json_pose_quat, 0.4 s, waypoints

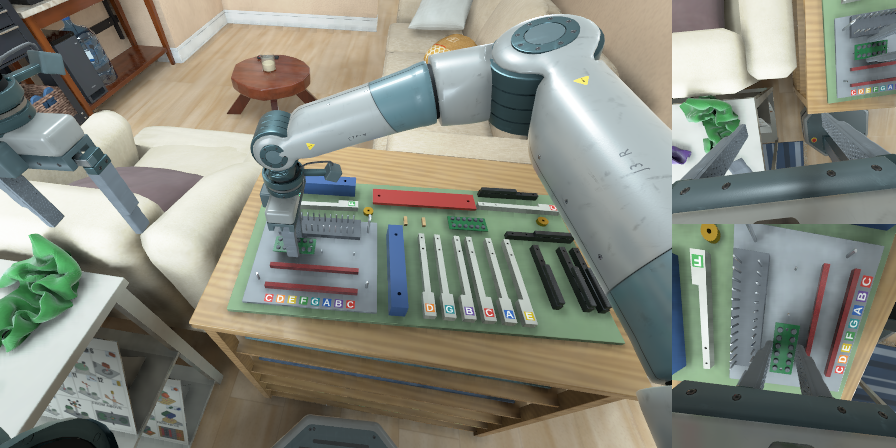R 512 133 53, 0 0 -100, -100 0 0, 39. L 395 399 236, 0 0 -100, 0 -100 0, 128. Base. Camera 131 10 586, 64 6 -77, 9 -100 0
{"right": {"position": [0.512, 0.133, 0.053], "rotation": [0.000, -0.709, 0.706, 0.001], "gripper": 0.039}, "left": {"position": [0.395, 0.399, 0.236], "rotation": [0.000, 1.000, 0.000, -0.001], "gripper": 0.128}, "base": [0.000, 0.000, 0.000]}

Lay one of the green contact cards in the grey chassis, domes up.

{"right": {"position": [0.512, 0.134, 0.051], "rotation": [0.000, -0.708, 0.706, 0.002], "gripper": 0.029}}
